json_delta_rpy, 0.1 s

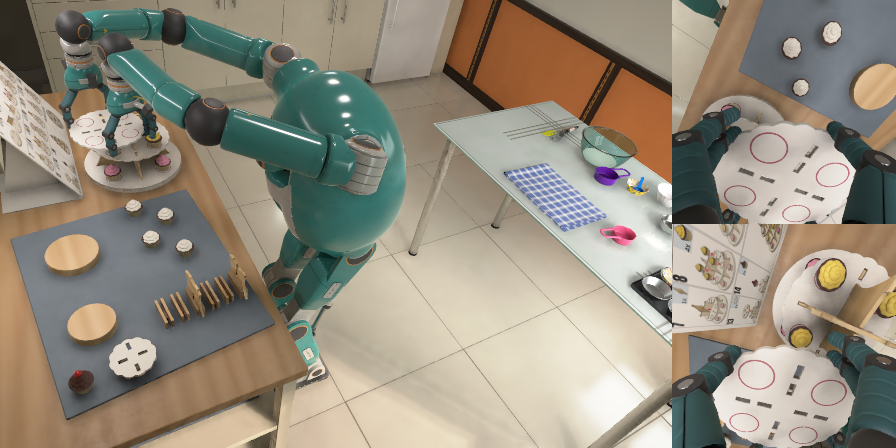R 541 -286 212, 2 0 -100, -88 -47 -2, 96, tips 0 -57 145, 12 56 147, -12 56 147. L 463 -155 212, 1 3 -100, 83 56 2, 96, tips 0 57 145, 12 -56 147, -12 -56 147. Base. Camera 528 957 981, -39 -62 -69, -90 42 13

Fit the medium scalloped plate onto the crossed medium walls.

{"right": {"grip": 0.64}, "left": {"grip": 0.64}, "base": {"forward": -1.4, "left": -3.2, "turn_left": -0.3}}
